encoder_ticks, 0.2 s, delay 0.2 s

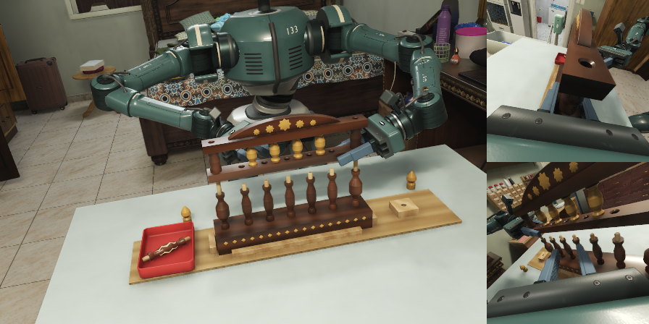R joints 83 59 -101 118 -14 -23 -71, 545 -117 168, 78 59 -21, 56 -80 -21, 32. L joints 88 24 -99 50 -13 63 -90, 617 33 183, 0 -94 -34, -100 0 0, 33. Torso joints 337. Base. Camera 1441 -247 623, -89 8 -45, 14 98 -11
2989,2719,894,3392,1894,1784,1244,32,3045,2325,926,2616,1899,2766,1021,33,337,0,0,2048

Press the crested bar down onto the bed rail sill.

3268,2678,718,3295,2048,2075,1216,0,3016,2319,937,2601,1901,2768,995,0,338,0,0,2048
